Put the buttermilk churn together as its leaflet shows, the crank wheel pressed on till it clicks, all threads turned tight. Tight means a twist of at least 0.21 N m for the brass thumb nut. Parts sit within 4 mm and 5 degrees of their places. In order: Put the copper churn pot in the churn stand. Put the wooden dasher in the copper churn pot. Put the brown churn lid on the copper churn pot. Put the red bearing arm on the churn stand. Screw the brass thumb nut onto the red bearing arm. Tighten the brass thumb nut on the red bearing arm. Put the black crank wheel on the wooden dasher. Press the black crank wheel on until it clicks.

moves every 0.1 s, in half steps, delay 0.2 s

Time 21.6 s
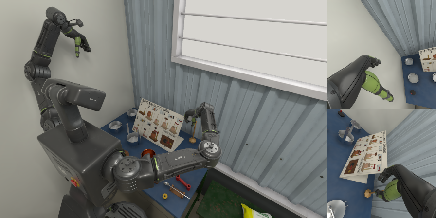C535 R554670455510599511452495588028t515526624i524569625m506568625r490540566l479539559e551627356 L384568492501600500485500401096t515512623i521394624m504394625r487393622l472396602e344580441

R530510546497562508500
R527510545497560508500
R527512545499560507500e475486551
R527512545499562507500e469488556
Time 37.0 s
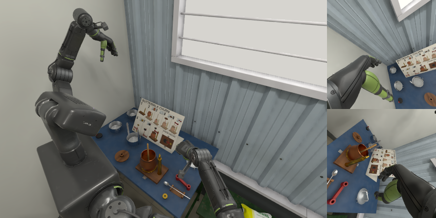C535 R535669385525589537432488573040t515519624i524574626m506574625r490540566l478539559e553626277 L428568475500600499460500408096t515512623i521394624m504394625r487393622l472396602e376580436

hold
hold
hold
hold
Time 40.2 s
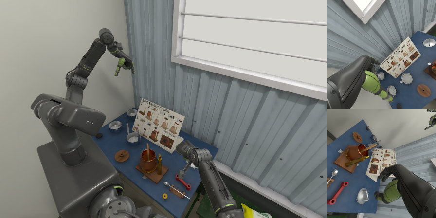C535 R535669385525589537432488573040t515519624i524574626m506574625r490540566l478539559e553626277 L450596474487598488425482436072t515512623i515395624m506456575r490460566l479461559e388597449

L526568485487526500500e513554518
L522568485487526500500e511556514
L518568482486526498500e511560513
L515570481485526496500e503564510
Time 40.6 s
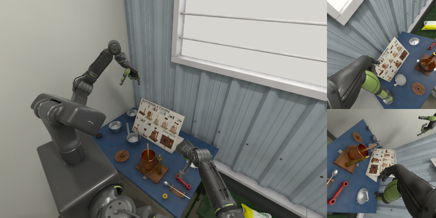C535 R535669385525589537432488573040t515519624i524574626m506574625r490540566l478539559e553626276 L456611471483597481414476455072t515512623i515395624m506456575r490460566l479461559e390609453

L511570481486524494500e504564509
L504568480486524494500e498566505
Re503500501 L499568480486522494500e494566501
L495564480485520492500e490560498
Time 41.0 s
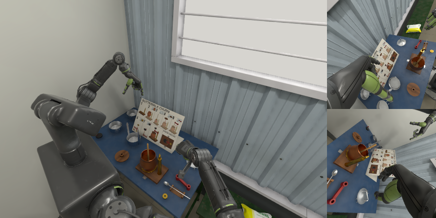C535 R535669385525589537432488573040t515519624i524574626m506574625r490540566l478539559e553626276 L459627467482595474406476475072t515512623i515395624m506456575r490460566l479461559e391623454

L490566480485518492500e488564494
L488560479487516491500e484564490
L485558478488514493500e483558488
L481556478488512493500e480556485
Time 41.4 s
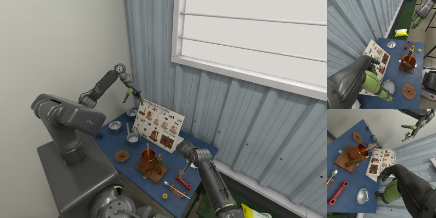C535 R535668385525589538432488573040t515519624i524574626m506574625r490540566l478539559e553625276 L457641463484593466402480491072t515512623i515395624m506456575r490460566l479461559e387636453

L477552480489512492500e476552483
L473550482491510491500e473550480
L473546480491508491500e470544479
L471542481492508493500e470536479
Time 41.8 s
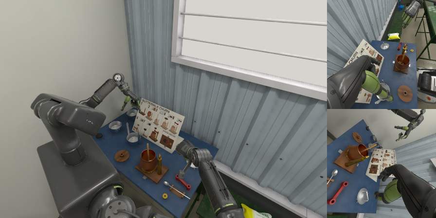C535 R535669385525589538432488573040t515519624i524574626m506574625r490540566l478539559e553625276 L453653459487591460401486501072t515512623i515395624m506456575r490460566l479461559e381648449

L469538482492506493500e471536476
L469534482494506492500e471532476
L471532481495506494500e471526476
L470528484496504495500e471522476
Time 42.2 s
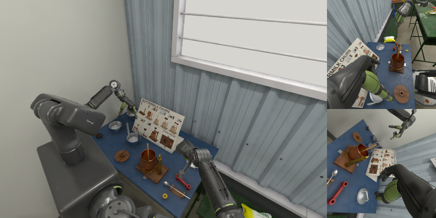C535 R535668385525589538432488573040t515519624i524574626m506574625r490540566l478539559e553625277 L446662455491589456400493506072t515512623i515395624m506456575r490460566l479461559e374656444

L470526484497502495500e472518478
L472522484498502496500e472516478
L473518486498502496500
L473516486498502496500
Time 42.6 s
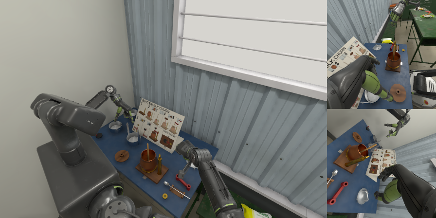C535 R535669385525589537432488573040t515519624i524574626m506574625r490540566l478539559e553625277 L440668452493588454400497509072t515512623i515395624m506456575r490460566l479461559e367660439

L476514487
L479512488500502500500
L481510489499502498500
L484508490499502498500e483500488
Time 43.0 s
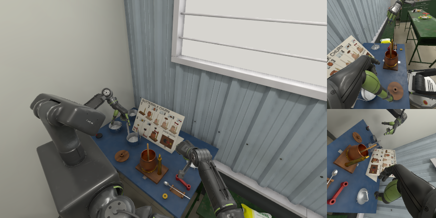C535 R535668385525589538432488573040t515519624i524574626m506574625r490540566l478539559e553625277 L435672449494588453401499510072t515512623i515395624m506456575r490460566l479461559e362662435

L485506492e482496491
L488502493
L490502494502500499500
L493500495
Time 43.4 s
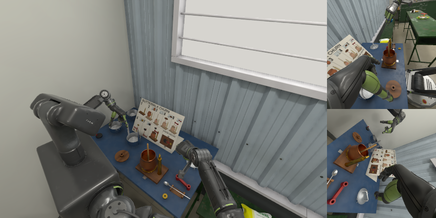C535 R535669385525589537432488573040t515519624i524574626m506574625r490540566l478539559e553625277 L432673448495588453401500511072t515512623i515395624m506456575r490460566l479461559e359662432

hold
hold
hold
hold
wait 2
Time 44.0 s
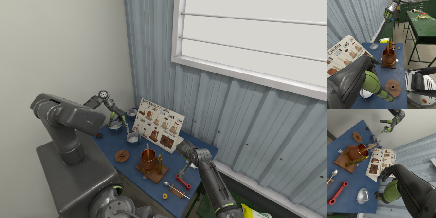C535 R535668385525589537432488573040t515519624i524574626m506574625r490540566l478539559e553625277 L431674448495588454401500511072t515512623i515395624m506456575r490460566l479461559e358663431

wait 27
L499514494500496500500t500492502i500514502
L500530487500490500500t500488502i500517502
L499546480500484500500t500488501i500515501
L499562476500478500500t500489500i500511500
L499578471500472500500t500491500i500510500
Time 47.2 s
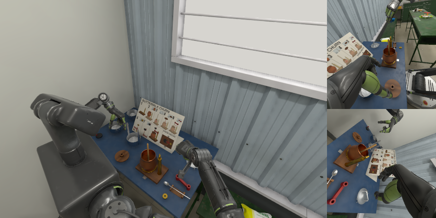C535 R535669385525589537432488573040t515519624i524574626m506574625r490540566l478539559e553625277 L431680446498588453400500504052t515501625i515411626m506456575r490460566l479461559e356667427

L500588469500468500500t500490500i500504500
L500590469500466500500t500494500
L499590471500466500500t500491500i501511499m500500499r500500499l500500499
L500586478500470500500t500499500i500502500m500500499r500499500l500500501
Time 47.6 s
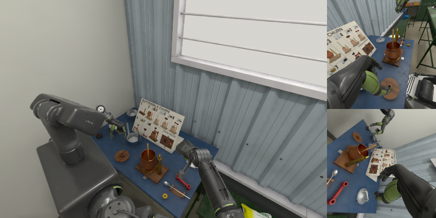C535 R535668385525589537432488573040t515519624i524574626m506574625r490540566l478539559e553625277 L432699440509588453402500481037t515490625i515418626m506456575r490460566l479461559e352678410

L499582485500474500500t500498500m501500500r500500501l500500501
L497574490503476501500m500500501r500500501
R499498498 L499564494503480501500
L498546496500486500500
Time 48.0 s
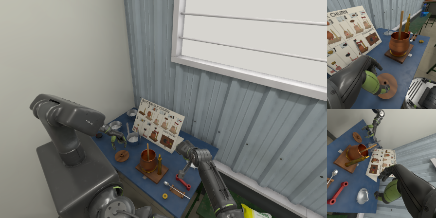C535 R535668385525589537432488573040t515519624i524574626m506574625r490540566l478539559e553625277 L432717436518588456408500461033t515487625i515421626m507457574r490460567l478461560e351685394

L498530496500490500500
L499516498
hold
hold
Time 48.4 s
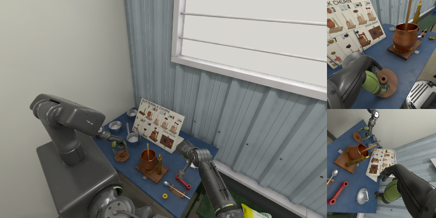C535 R535668385525589538432488573040t515519624i524574626m506574625r490540566l478539559e553625277 L432725436521588458411500454033t515486625i515421626m506456575r490460567l478461560e352687389

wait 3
L498498501
L499498503
hold
hold
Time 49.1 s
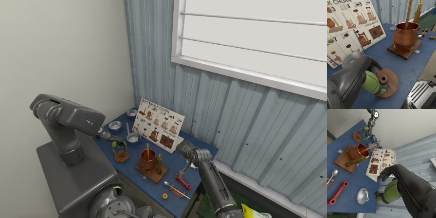C535 R535668385525589538432488573040t515519624i524574626m506574625r490540566l478539559e553625277 L432725436521588458411500454033t515486625i515421626m506456575r490460567l478461560e352687389

L499498498
L499500498t500494500i500505500
L498512496500498500500
L498524496t500494500i500506500
L500528496t500495500i500506500
L501524497t500495500i500506500
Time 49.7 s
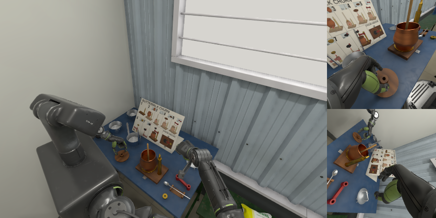C535 R535668385525589538432488573040t515519624i524574626m506574625r490540566l478539559e553625277 L432727436522588458412500453026t515482625i515425626m506457575r490460567l478461560e353687388

L499514498t500495500i500506500
Lt500494500i500506500
Lt500494500i500506500
Lt499494499i500507499
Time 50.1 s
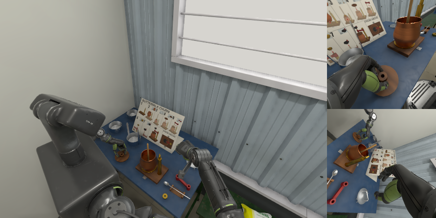C535 R535668385525589538432488573040t515519624i524574626m506574625r490540566l478539559e553625277 L432732436522588458412500453017t515476625i515431626m506457575r490460567l478461560e353688387

Lt500496499i500505499m500500499r500500499l500500499
Lt500491497i501510497m500500498r500500498l500500498
Lt501485496i502515496m500500497r500500497l501500497
Lt501484495i502515495m500500497r500500497
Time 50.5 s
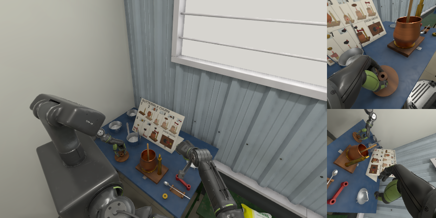C535 R535668385525589538432488573040t515519624i524574626m506574625r490540566l478539559e553625277 L432732436522588458412500453013t515473625i515434626m506457574r490460566l478461560e353688387

Lt502484496m500500497r500500497l501499497
Lm500500497r500500497
L500496500i503515496m500500497r500500497l500500498
L500482500m500500497r500500497l500500498
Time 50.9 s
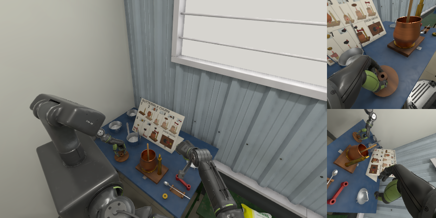C535 R535668385525589538432488573040t515519624i524574626m506574625r490540566l478539559e553625277 L432732436522588458412500453012t515473624i515435625m506456570r490460562l479460556e353688387

L500466500
L504454498502502499500m500500497r500499497l500499498
L507442497500506500500
L513428496500510500500m500500497l500499498
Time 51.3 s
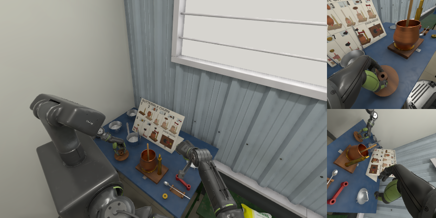C535 R535668385525589538432488573040t515519624i524574626m506574625r490540566l478539559e553625277 L433726436522588459411500454012t515472624i516435626m506456567r490460559l479460553e352687389

L519416498500512500500r500499498
L522406496500514500500
L524400495499514498500m500499499r499499499
L524400495499514498500e514480566
